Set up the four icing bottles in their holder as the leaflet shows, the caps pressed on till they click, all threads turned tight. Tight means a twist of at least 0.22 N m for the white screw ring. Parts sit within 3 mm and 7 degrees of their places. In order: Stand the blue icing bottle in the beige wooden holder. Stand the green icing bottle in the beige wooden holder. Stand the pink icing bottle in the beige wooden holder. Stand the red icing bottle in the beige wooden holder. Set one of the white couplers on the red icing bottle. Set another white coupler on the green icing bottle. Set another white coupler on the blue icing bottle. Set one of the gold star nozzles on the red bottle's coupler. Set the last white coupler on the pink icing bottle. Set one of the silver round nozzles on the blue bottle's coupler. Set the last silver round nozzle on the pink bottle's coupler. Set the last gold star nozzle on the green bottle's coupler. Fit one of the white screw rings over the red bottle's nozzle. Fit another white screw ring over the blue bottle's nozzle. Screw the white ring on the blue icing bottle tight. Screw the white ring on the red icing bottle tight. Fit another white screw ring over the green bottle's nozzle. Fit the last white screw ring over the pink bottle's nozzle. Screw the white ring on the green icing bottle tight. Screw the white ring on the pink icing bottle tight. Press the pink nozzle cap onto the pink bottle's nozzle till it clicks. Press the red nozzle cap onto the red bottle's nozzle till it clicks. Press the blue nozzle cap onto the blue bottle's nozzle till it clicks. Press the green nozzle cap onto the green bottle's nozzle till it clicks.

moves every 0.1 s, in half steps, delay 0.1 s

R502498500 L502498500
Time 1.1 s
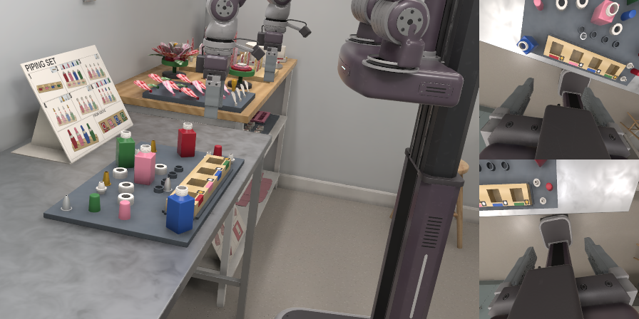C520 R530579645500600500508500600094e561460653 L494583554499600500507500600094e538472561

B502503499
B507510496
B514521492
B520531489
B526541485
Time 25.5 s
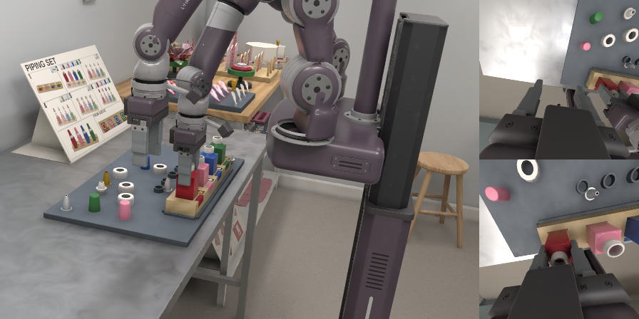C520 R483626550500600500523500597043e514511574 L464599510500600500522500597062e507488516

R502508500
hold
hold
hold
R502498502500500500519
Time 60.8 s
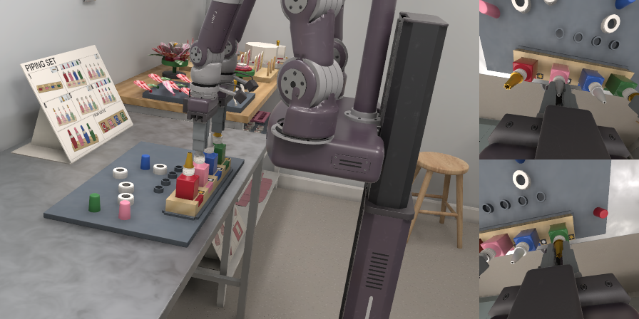C520 R497613613500600500523500597016e525492613 L488613571500600500522500597016e513495549

hold
hold
R502498498500500500518 L502498500500500500518
L502496500
R502496500
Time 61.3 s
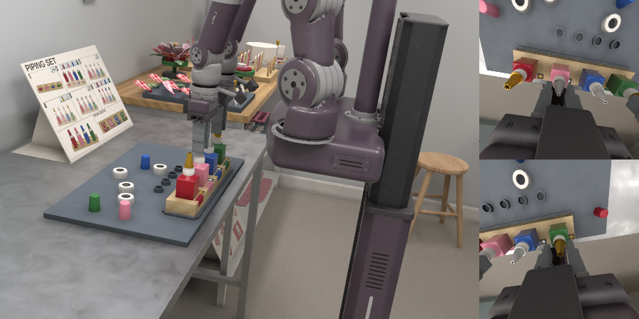C520 R497613612500600500523500597034e525492612 L488613571500600500522500597034e512495549

R500492500 L500492498
R500480500 L500478498
R496470498500498500500 L498464498500498500519
R478472493500492500500 L481462489500490500500
R457484489500486500519 L457472477500480500500
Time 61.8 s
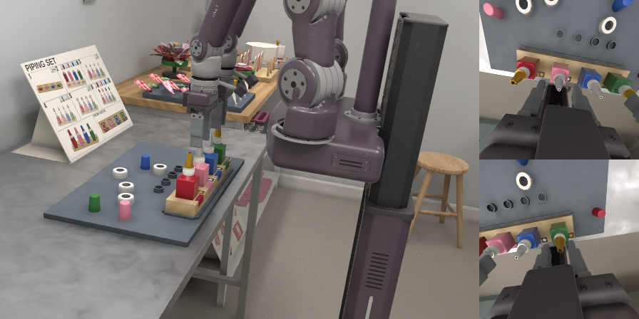C520 R496609612500600500522500598034e528490613 L487608571500600500521500598053e514492547

R439518486500482500500 L434512468500474500500
R427550484500482500500 L422552461498472500500
R425568484500482500500 L416574459498472500500
R427570484500482502500 L416576461500472502500
R431570484500482502500 L420576459500472502500
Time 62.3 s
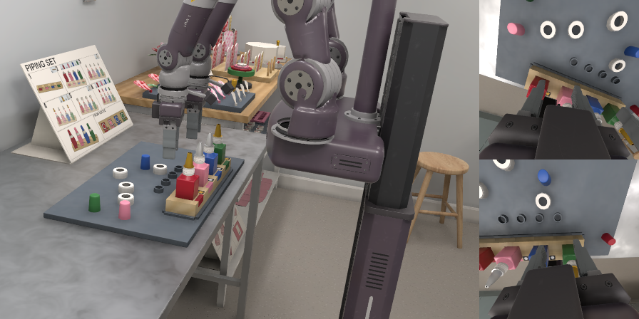C520 R479618609501600500506500600053e515499610 L468617562501600500498500600053e502498545

R433568484500482502500 L422572459500474502500
R439560484500484502500 L430566464500476504500
R447550487500486504500 L440556468500480504500
R461538490498490504500 L455542477498484502500
R474524494498492502500 L471526486498490502500
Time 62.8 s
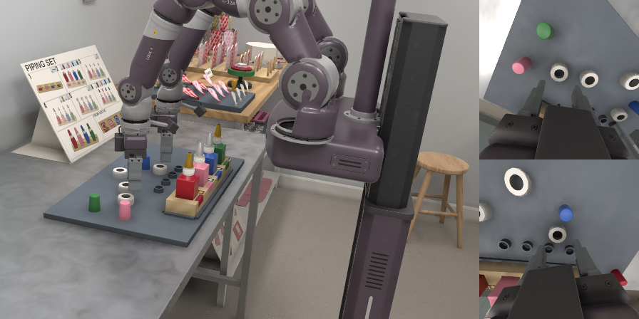C520 R462634605501600500492500600053e500516607 L449634552501600500476500597053e484515541

R488510499500496502500 L486514493
R498502500 L498504498500498502500
hold
hold
R502512502 L500510500
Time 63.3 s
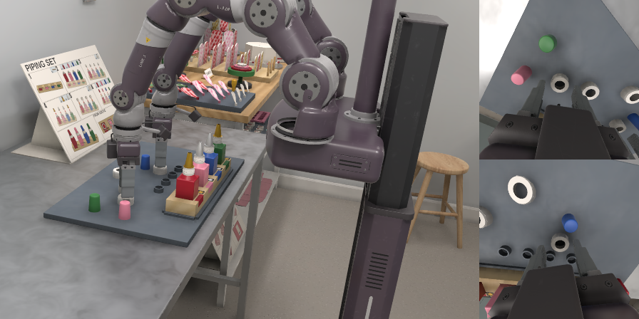C520 R460636604500600500489500599053e497520607 L447636551500600500472500596053e481520541

R500524502 L500524502
R500528502 L502530502
R500524500 L504526500
R504518500 L504516500
R504510500500500500478 L502508500502500502479
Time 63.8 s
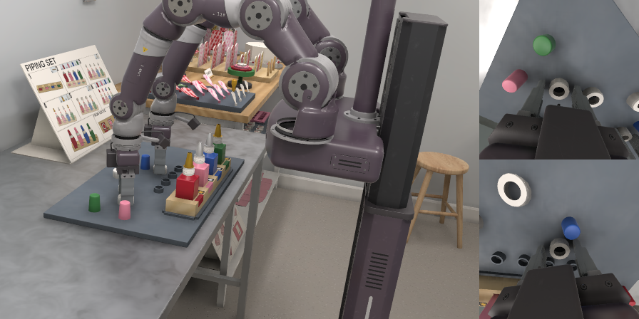C520 R460642604500600500489500599053e495525607 L447643551500600500473500596053e479524541

hold
R500496500 L502498498500500500500
hold
L502498500500500500494
hold
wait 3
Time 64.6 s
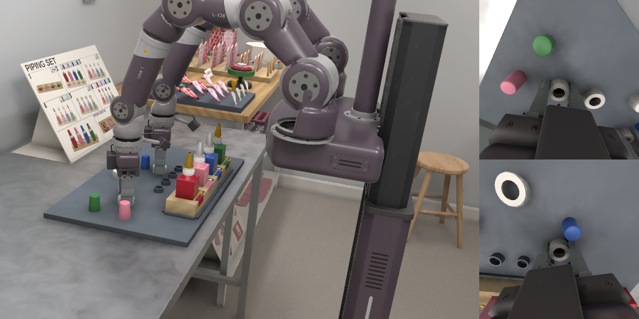C520 R460643604500600500489500599036e495526607 L447643551500600500473500596037e479525541

R502476500 L502476500
R502450500 L502454500
R504420500500496500500 L502426500500494500500
R504402498500484500500 L506410500500482500500
R510396497500454500500 L516402501498454500500
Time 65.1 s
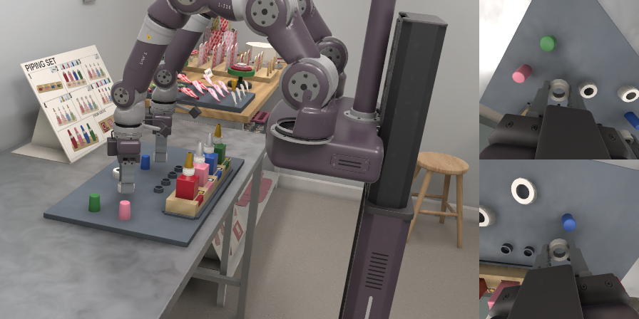C520 R460631604500600500487500599036e498518607 L447632551499600500470499595037e482518540

R522406493500422498500 L530412500498426498500
R537426486500402498500 L546428499500408498500
R549448481500398498500 L560446499500404498500
R557462477500396500500 L568456498500404498500
R564468476500394500500 L572458498498404500500
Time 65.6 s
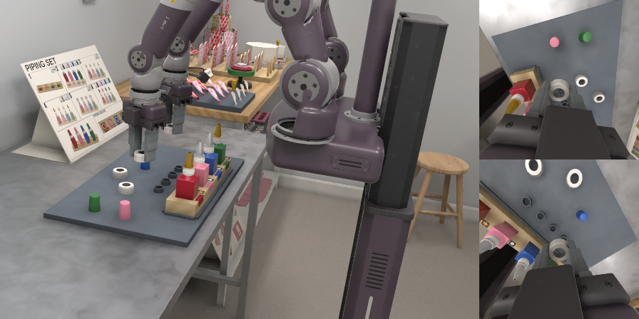C520 R468612601500600500423500563036e510501607 L457613551499600500415499552037e495501538

R568470476500394500500 L574458498498402500500
R568470476500396498500 L572460498500404498500
R566472474500396498500 L570464498500402498500
R564478476500398498500 L564472498500404498500
R553488481500408500500 L554488499500414500500
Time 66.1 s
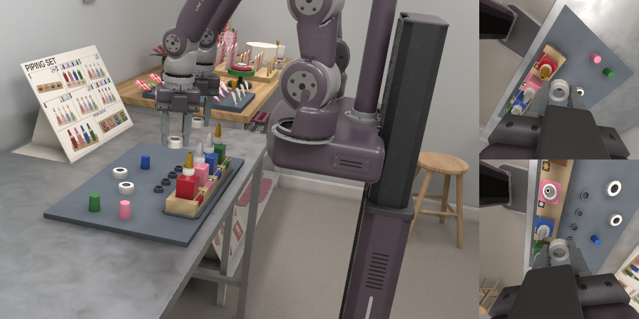C520 R485604595500600500404500473036e524492604 L475603550499600500405499468037e511490535

R539498486500422500500 L540502500500428500500
R527506490500440498500 L524510499498446498500
R514506495498460498500 L512512501500464498500
R508504498498480500500 L506508500500482500500
hold
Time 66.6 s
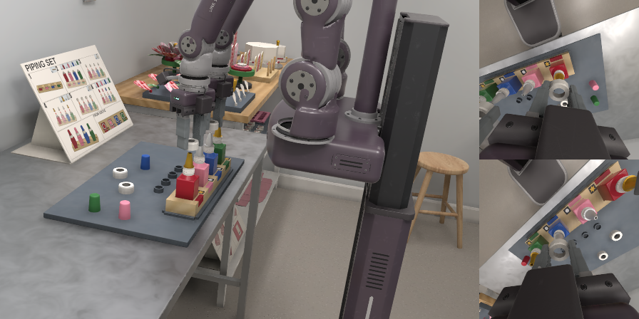C520 R493604592500600500433500425036e529489603 L483605550500600500434500425037e515488534

hold
L504500500500500500500
R500500498
R500506500 L500506500
R502514500 L498514500
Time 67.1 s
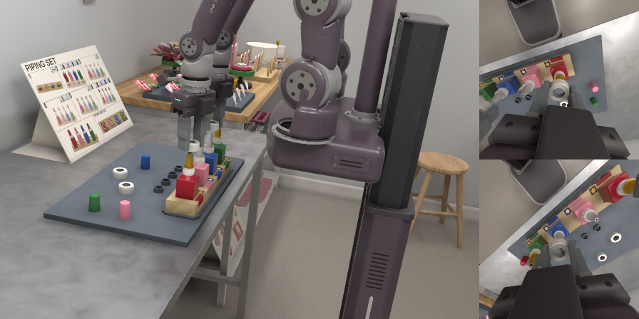C520 R493605591500600500434500425036e529489603 L483605550500600500435500424037e515488535

R502526500 L500528500
R502538500 L502538500
R500542500 L502542500
R500540500 L500538500
R502530500 L502530500
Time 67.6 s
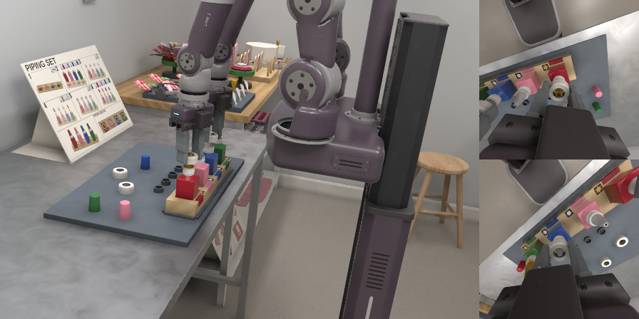C520 R493614591500600500434500425036e524494601 L483614550500600500434500424037e509493538

R504520500 L502518500
hold
L502500498
R502498500
L502500500
